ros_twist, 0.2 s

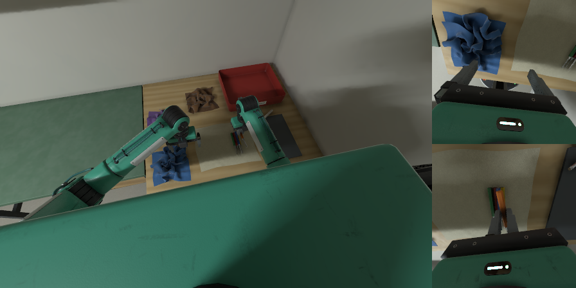R 542 -239 76, 0 0 -100, 11 -99 0, 12. L 478 46 150, -1 0 -100, 0 -100 0, 110. Base. Head -12 62. Camera 118 -14 833, 45 -10 -89, -21 -98 0

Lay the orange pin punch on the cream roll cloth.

right_twist: {linear: {x: -0.012, y: 0.059, z: -0.051}, angular: {x: 0.00, y: 0.00, z: -0.42}}
right_gripper: {position: 0.009}
left_twist: {linear: {x: 0.000, y: 0.000, z: 0.000}, angular: {x: 0.00, y: 0.00, z: 0.00}}
left_gripper: {position: 0.110}
cmd_vel: {linear: {x: 0.000, y: 0.000}, angular: {z: 0.00}}
head: {pan: 0.00, tilt: 0.00}
